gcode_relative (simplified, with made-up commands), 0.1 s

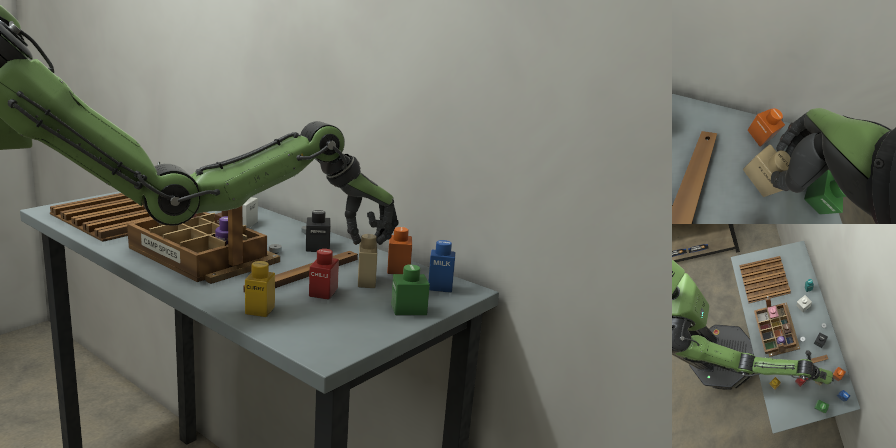R 707 -211 95, 0 0 -100, 99 -14 0, 29, tips 15 24 124, 24 68 125, 6 68 125, -10 40 66. Base. Camera 64 -1362 557, 42 85 -32, 90 -43 4

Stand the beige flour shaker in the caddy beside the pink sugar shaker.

G91 G1 X0.0 Y0.0 Z0.0 A0.0 B0.0 C0.0 S22.4
M100 (thumb) 0.0 1.2 0.0
M100 (index) 0.0 -2.0 0.3
M100 (middle) 0.0 -1.1 0.4
